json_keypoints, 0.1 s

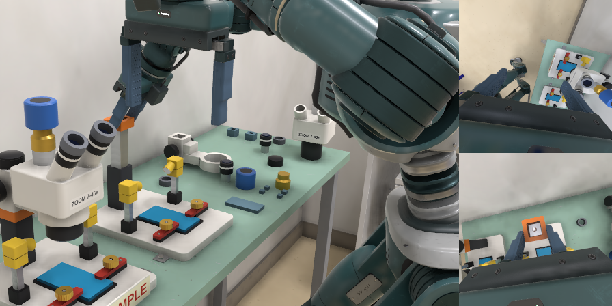R 530 -50 192, 49 -18 -85, -34 -94 0, 43. L 329 366 351, 1 -1 -100, 94 -35 1, 110. Base. Camera 175 1018 541, 12 -93 -35, -99 -15 4
{"right": {"points": [471.2, -28.7, 293.9, 541.3, -20.8, 191.8, 519.7, -79.9, 191.7]}, "left": {"points": [328.3, 366.5, 471.2, 389.9, 343.1, 351.7, 268.2, 388.6, 350.7]}, "base": [0.0, 0.0, 0.000]}

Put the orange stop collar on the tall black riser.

{"right": {"points": [471.2, -28.8, 283.8, 539.6, -25.4, 181.8, 521.4, -75.2, 181.7]}, "left": {"points": [328.2, 366.7, 471.2, 389.9, 343.3, 351.7, 268.1, 388.8, 350.6]}}
